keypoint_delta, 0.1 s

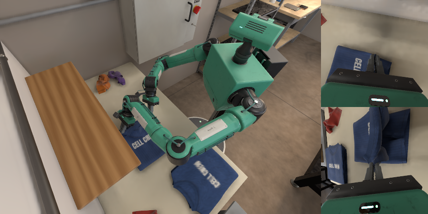R -23 838 546, 1 84 -55, -68 41 61, 5. L -189 837 416, -31 85 -44, -67 13 73, 4. Base. Camera 1776, 4 81 58, 100 -5 0

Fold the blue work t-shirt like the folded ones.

R489524509505502501499505508 L484524514515504493509504500 B500500500
